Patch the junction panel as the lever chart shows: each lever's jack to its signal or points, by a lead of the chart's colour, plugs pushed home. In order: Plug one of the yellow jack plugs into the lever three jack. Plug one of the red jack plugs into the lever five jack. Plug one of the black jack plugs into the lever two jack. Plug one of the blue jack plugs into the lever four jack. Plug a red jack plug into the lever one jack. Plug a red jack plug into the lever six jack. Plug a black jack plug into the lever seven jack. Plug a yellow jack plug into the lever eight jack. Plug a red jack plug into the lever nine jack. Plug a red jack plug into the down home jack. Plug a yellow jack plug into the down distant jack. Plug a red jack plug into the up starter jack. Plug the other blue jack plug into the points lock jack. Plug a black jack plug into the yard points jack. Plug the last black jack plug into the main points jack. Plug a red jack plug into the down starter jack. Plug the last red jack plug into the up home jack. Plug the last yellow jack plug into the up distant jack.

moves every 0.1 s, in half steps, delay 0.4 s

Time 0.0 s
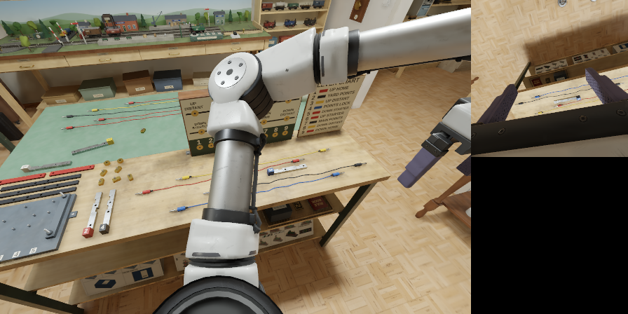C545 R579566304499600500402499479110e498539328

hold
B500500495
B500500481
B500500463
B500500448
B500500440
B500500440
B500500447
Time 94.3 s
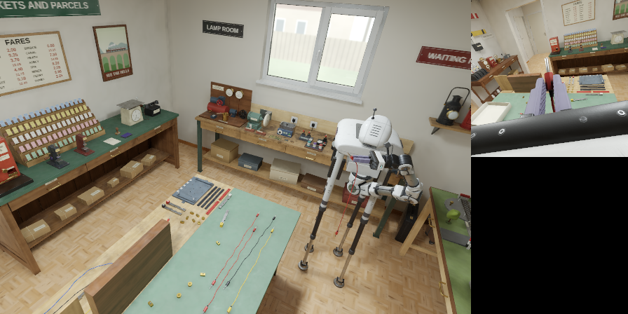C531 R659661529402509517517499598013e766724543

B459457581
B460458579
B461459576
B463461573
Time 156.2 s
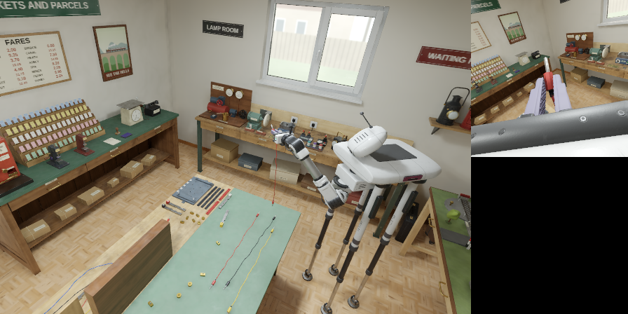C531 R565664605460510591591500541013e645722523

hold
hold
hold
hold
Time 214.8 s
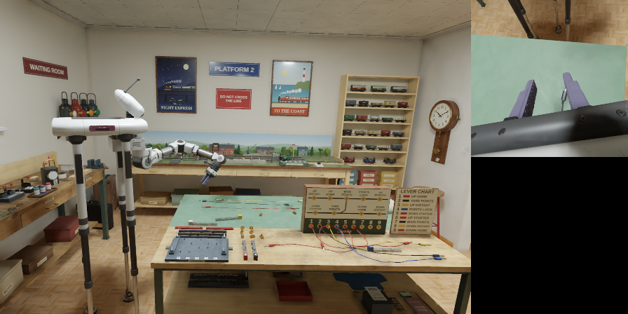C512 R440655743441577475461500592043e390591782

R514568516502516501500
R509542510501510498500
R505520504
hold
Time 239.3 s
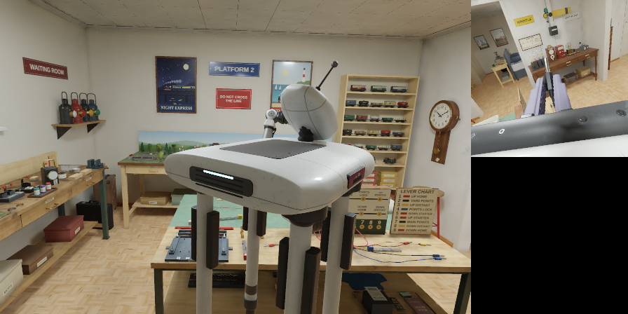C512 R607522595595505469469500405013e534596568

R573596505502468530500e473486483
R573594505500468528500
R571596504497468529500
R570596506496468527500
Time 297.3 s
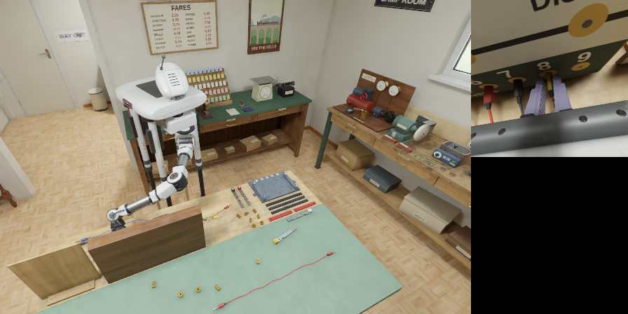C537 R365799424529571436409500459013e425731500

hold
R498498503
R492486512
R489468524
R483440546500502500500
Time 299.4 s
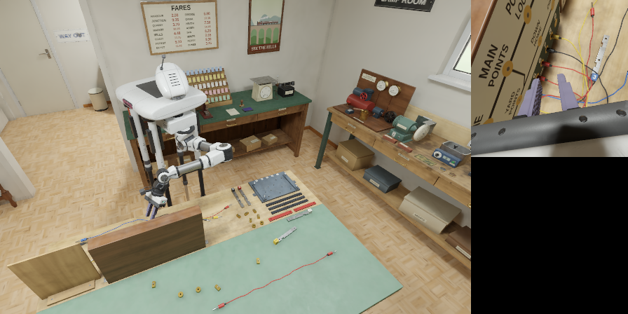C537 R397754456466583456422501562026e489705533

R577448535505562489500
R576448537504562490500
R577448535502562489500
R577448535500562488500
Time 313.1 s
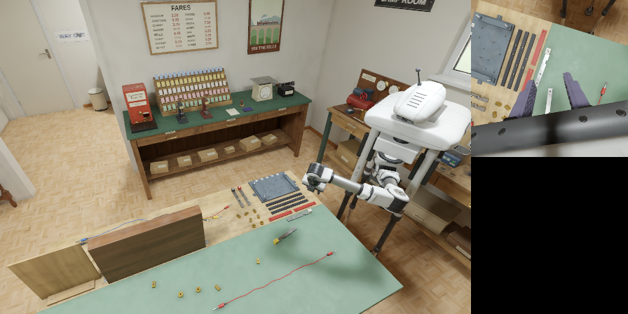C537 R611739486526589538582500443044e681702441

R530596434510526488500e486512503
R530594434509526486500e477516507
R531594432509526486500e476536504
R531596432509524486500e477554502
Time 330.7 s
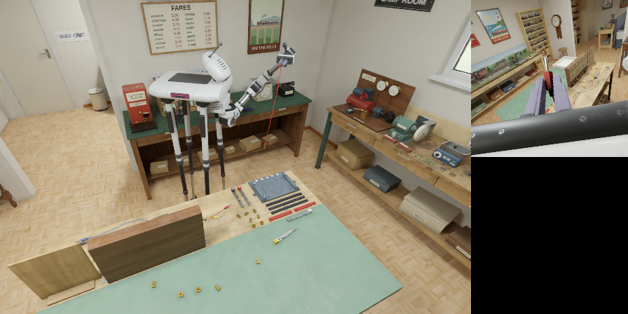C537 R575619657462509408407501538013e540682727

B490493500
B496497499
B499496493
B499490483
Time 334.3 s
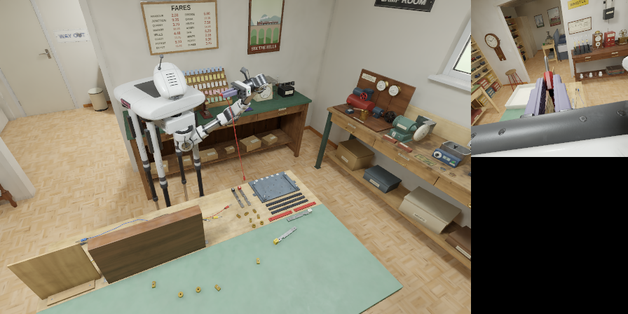C537 R488619531418509444443501582013e497682608

hold
hold
hold
R487500494500498500500
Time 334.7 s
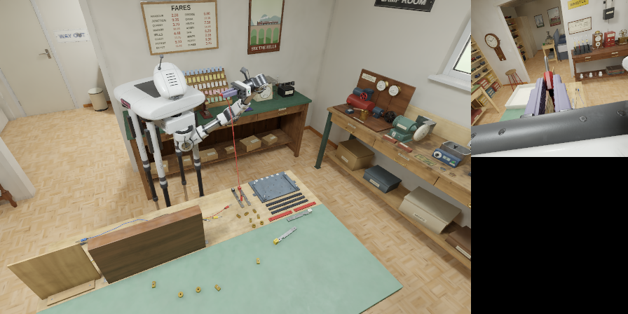C537 R488619531418509444443501582013e497682608

R474500488499494502500
R463500483498490503500
R460500481498490503500
R460502481499490502500
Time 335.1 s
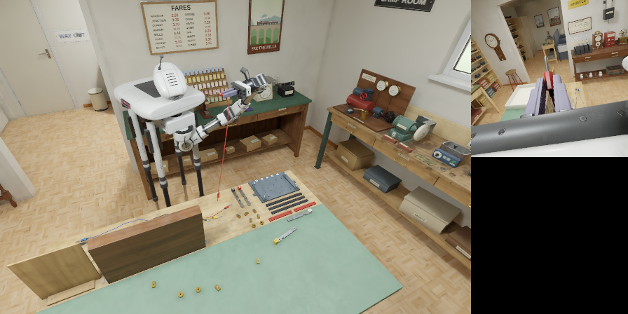C537 R488619531418509444443501582013e497682608

R461504480499490502500
R458508480498490503500e492504531
R458510480498492503500e491504530
R460514481499490502500
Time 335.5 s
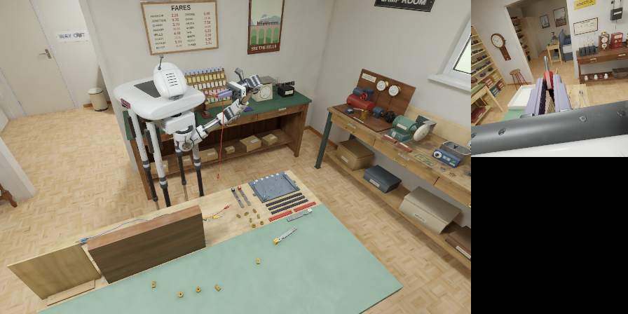C537 R482620528421507439439500579013e497684614

R461518480499490502500
R460524481496490502500
R458528480496490502500
R460534481499490502500
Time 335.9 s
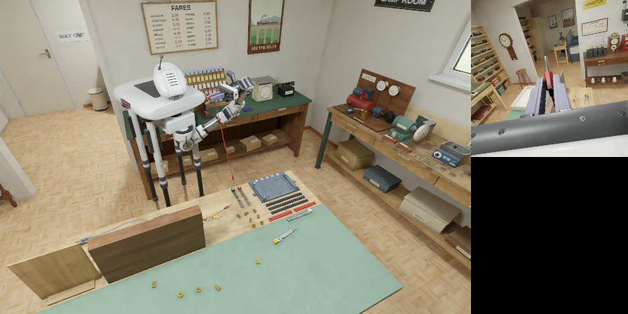C537 R474621524425505434434500575013e495685620

R460540481499492502500
R464542482499492502500
R468542484499492502500e492510523
R465542485504496498500e490498520
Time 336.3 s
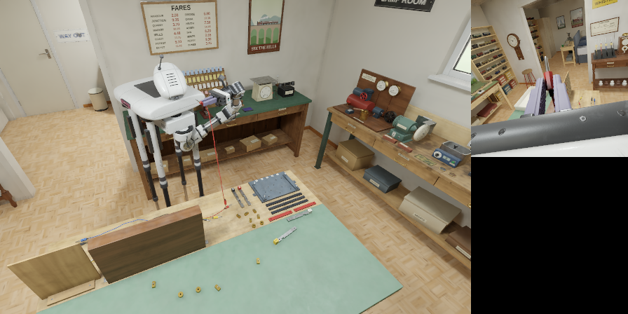C537 R464626519431503428428500569013e494687625

R457546482507500493500e490488508
R441560474513500487500
R426574467517500485500
R418582464520500484500
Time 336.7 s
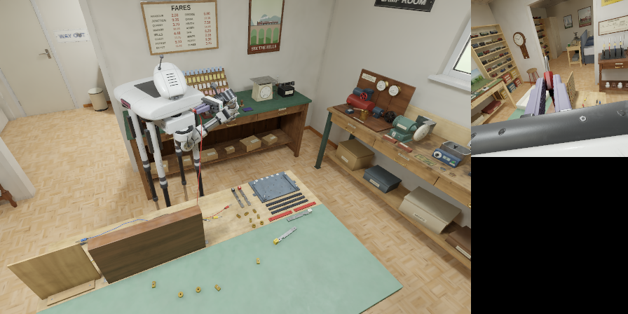C537 R457635515435501424424500565013e493690631

R417584463520500484500e497470475
R418584464520500484500e509478460
R418584464520502484500e512478448
R420584465518502483500e513476439
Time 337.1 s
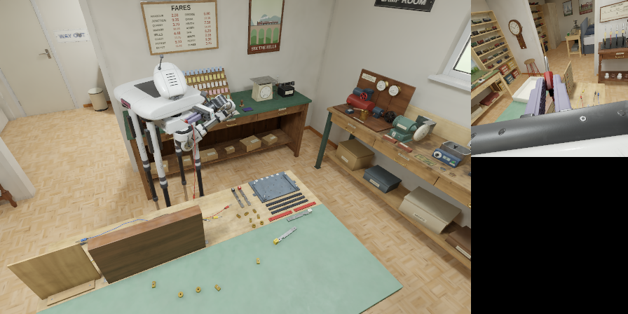C537 R445647510436513424424500565013e490686632

R418582464518500483500e513474428
R420582465518500483500e509470420
R420582465518498483500e500466415
R420582465517496485500e492462412
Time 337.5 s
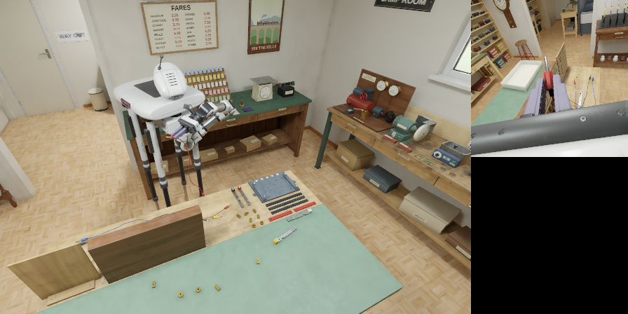C537 R427665502438531428424500565013e491680624

R423584465515494488500e495474397
R426586464515492488500e502490378
R428586461514490490500e498502363
R430586460513488491500e485506360
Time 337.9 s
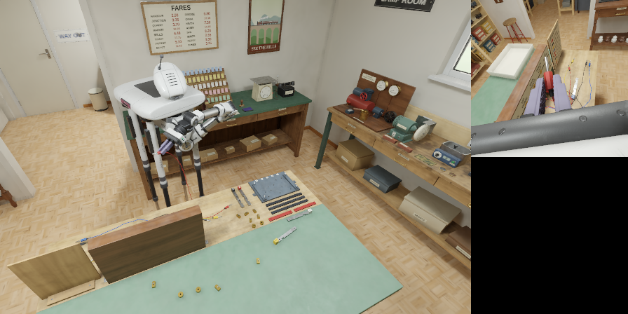C537 R412681496442546433425500566013e492674607

R430588460512486493500e473508364
R434588462509482494500e460510365
R437590462509478494500e456528358
R439592458508476495500e450554349
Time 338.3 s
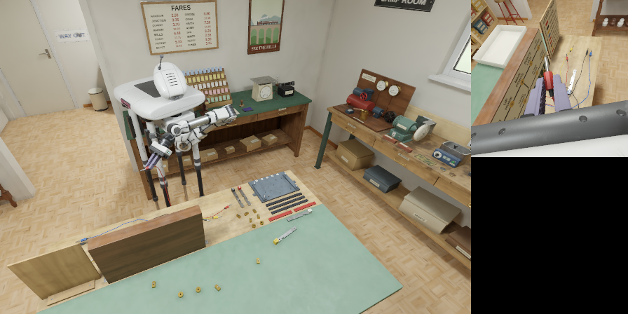C537 R394701487450560437421500562013e492671582

R443594456506472499500e445584346
R445596455503468499500e432608350
R447598457500466500500e421606368
R449600458500464500500e405576396
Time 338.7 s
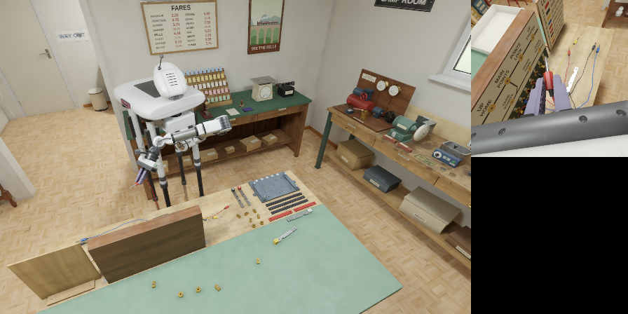C537 R380720479461567436415500552013e484674553

R449600458500464500500
R450600459500464500500
R452600457498464499500
R454600456500462500500e387546451
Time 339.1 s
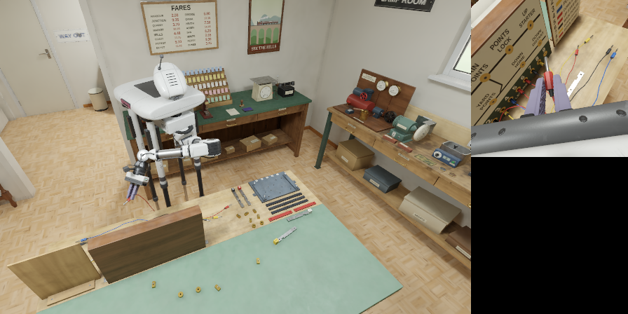C537 R369737471474569432407500536013e471694522

R456600453501462498500e384546462
R461598446503462499500e395558471
R468598439503462499500
R479594429504460500500
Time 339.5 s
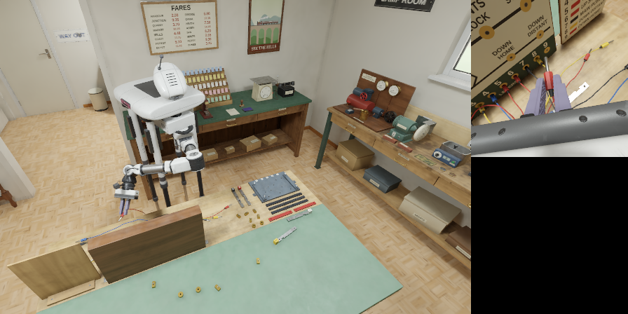C537 R356760461494568426400500508013e448704507

R489588424507462500500
R501578425507470500500
R510564433506478502500
R514542449503488502500
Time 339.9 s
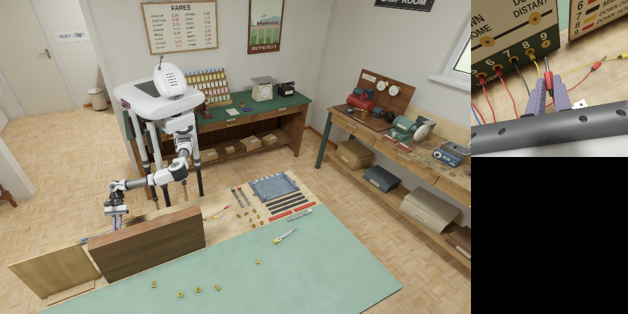C537 R348780449514568428402500481013e425716501

R514524466
R512512484
hold
R503502499
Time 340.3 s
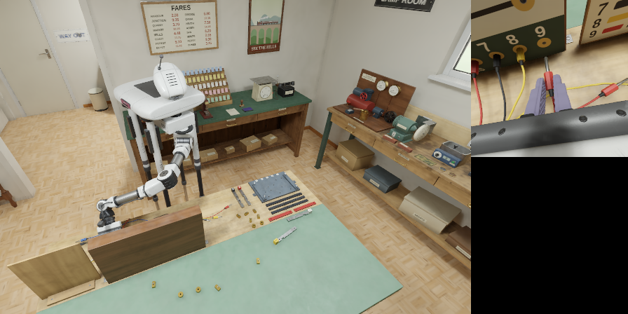C537 R346796434529571435409500459013e411729500

R501500498
hold
hold
hold
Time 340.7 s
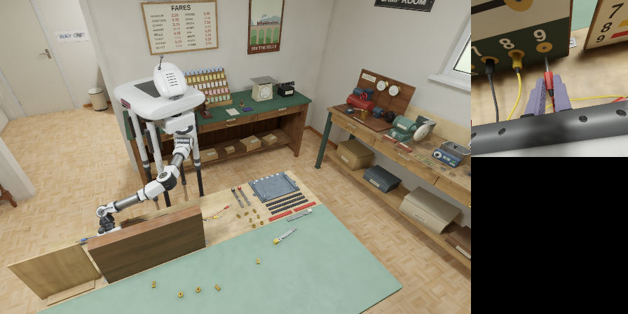C537 R348799430529571436409500458013e410731501

hold
hold
hold
hold
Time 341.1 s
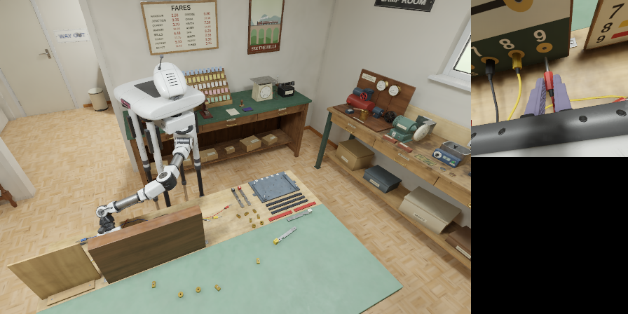C537 R348799430530571436409500458013e410731501

hold
hold
hold
hold
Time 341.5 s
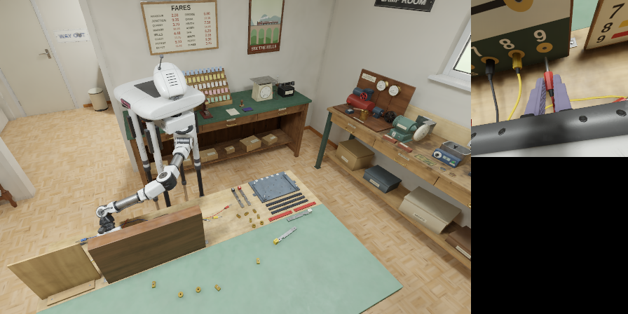C537 R348799430530571436409500458013e410731501

hold
hold
hold
hold
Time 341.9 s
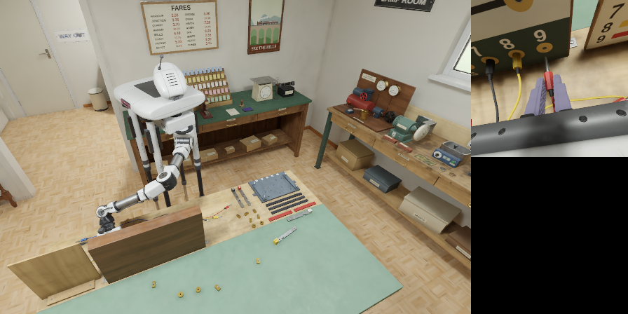C537 R348799430530571436409500458013e410731501

hold
hold
hold
hold
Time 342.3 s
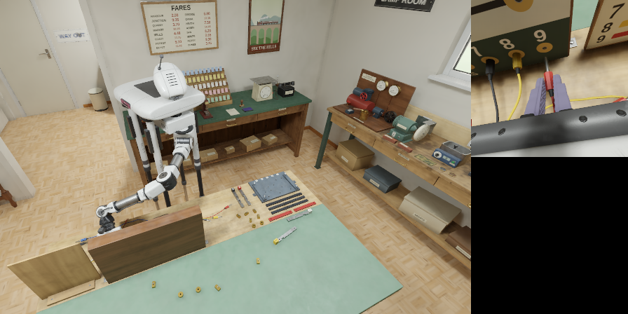C537 R348799430530571436409500458013e410731501

hold
hold
hold
hold
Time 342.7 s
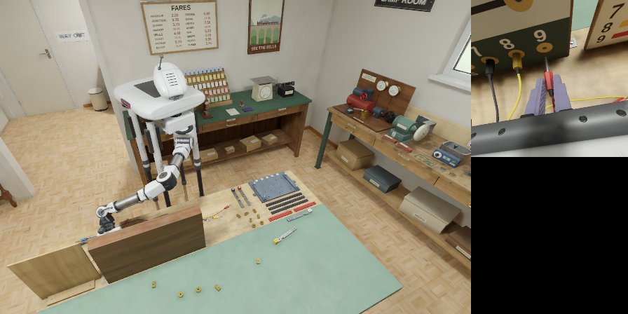C537 R348799430530571436409500458013e410731501

hold
hold
hold
hold
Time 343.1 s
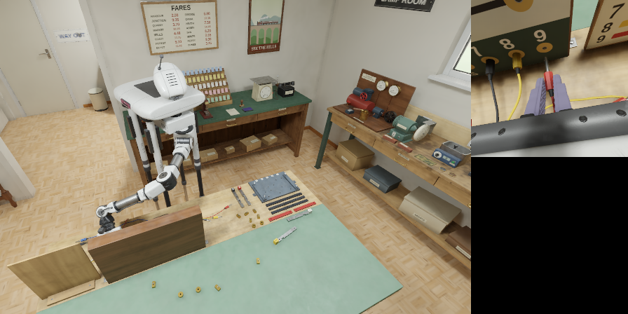C537 R348799430530571436409500458013e410731501

hold
hold
hold
hold
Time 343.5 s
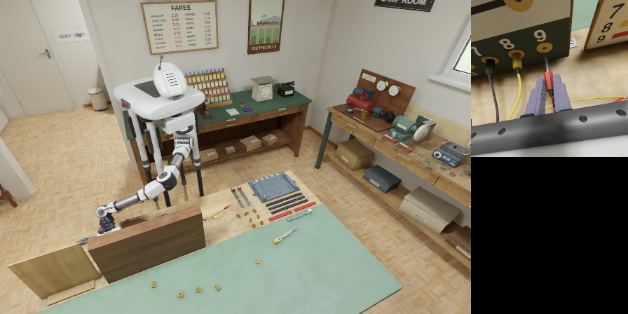C537 R348799430530571436409500458013e410731501

hold
hold
hold
hold
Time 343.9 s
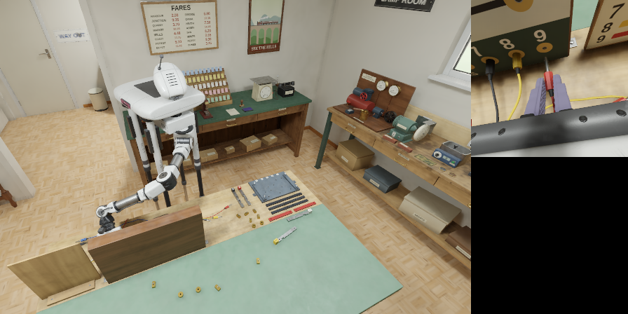C537 R348799430530571436409500458013e410731501

hold
R495490511
R489474524
R481452545
R474436559498500499500
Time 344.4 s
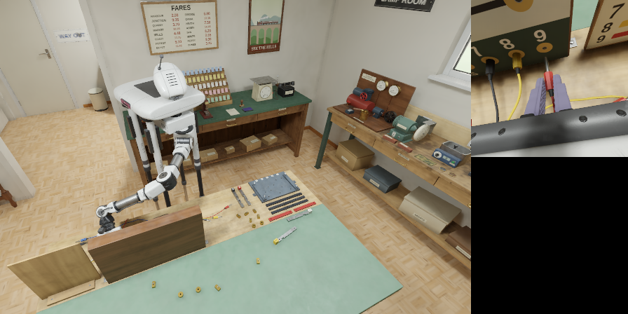C537 R348799430530571436409500458013e410731501

R470420566497504498500
R467412567493508496500
R467406562489516495500
R466404557487522494500
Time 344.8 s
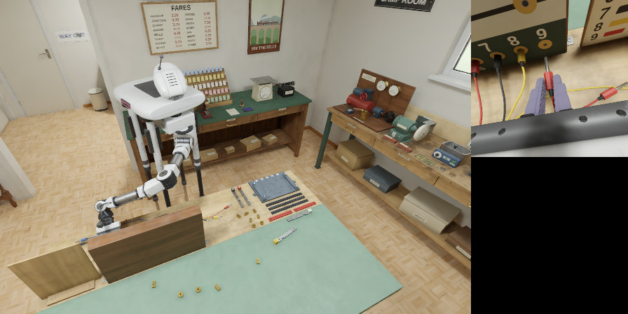C537 R346794435529571436409500458013e410728500

R468400553484524495500
R465400554482526495500e502432511
R465400554482526495500e503430514
R467398552483526496500
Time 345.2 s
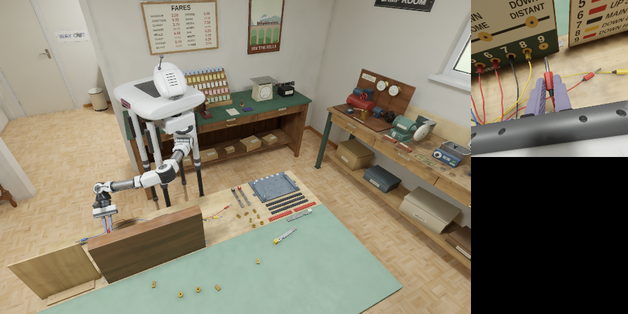C537 R338773450525566429406500466013e411718501

R469396552482526498500
R470396547482526498500
R473394542483526501500
R475390536483526501500e522460514
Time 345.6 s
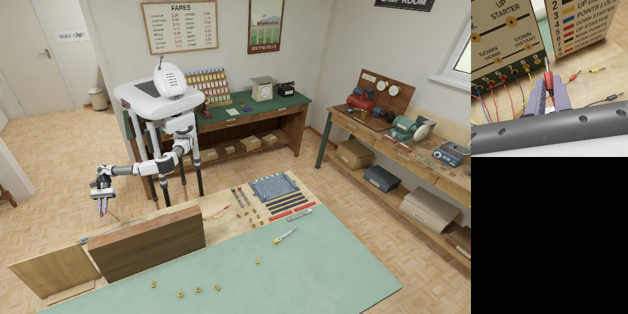C537 R331752461513556418401500485013e411704503

R479388532483524501500e525476509
R481386526485524502500e524490503
R484384521485522502500e525494502
R486384517486522503500e522500500
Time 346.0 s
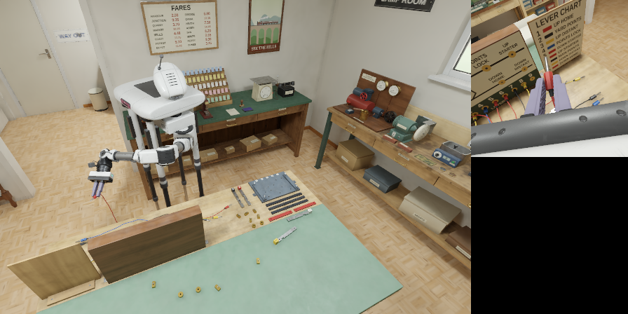C537 R325733470499546411400500502013e414691507

R487382513485522505500e519502500
R489382510485520505500e519494503
R491382506485520505500e513504499
R491382506487520506500e512500500
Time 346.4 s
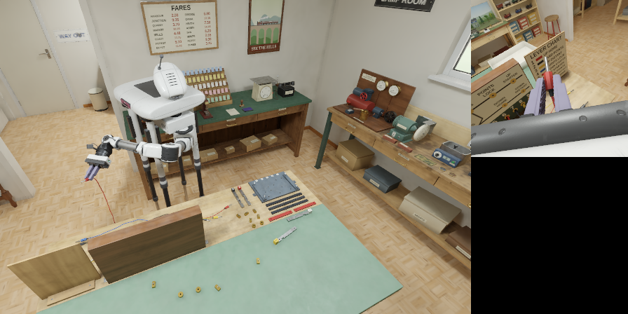C537 R321705476480535408402500521013e419688508

R492382505487520506500e509492504
R492380505487520506500e498502499
R492382505488520507500e494502498
R493384503488520507500e497488505
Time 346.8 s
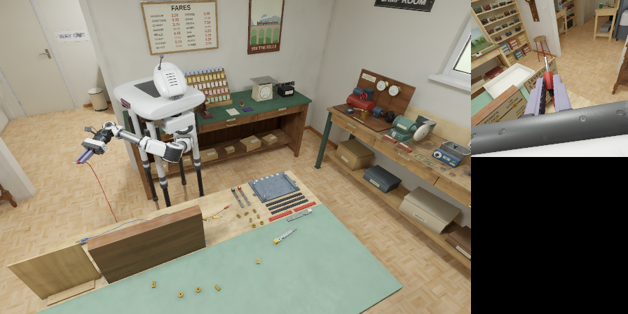C537 R318680479465525410407500536013e422688508

R494372506485520509500e500474512
R496370514484520511500e484486506
R496400507490516508500e475504498
R498450496495510504500e483508496
